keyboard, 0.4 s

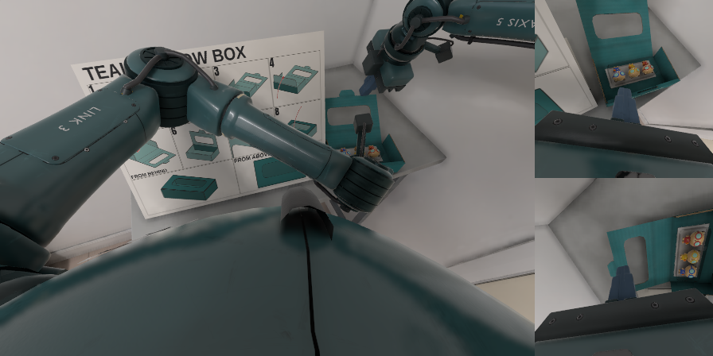R 238 338 475, -6 93 36, 15 36 -92, 0. L 187 403 299, 28 68 67, 92 -1 -38, 0. Base. Head 7 57. Camera 1260, 0 84 55, 100 0 0

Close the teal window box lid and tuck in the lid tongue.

R> d4 f5 w44 k5 l1
